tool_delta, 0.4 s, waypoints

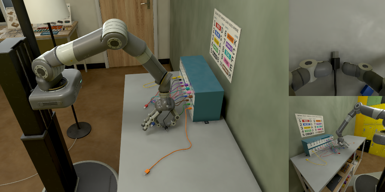R 76 871 984, 1 95 -32, -99 -4 -15, 15, tips 0 -20 158, 30 124 157, 0 18 160, -30 125 157. Base. Camera 893, -3 55 83, 100 5 0

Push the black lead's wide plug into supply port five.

R496505492501494499495t500502500i500499501m500496499r500498502 B500500500
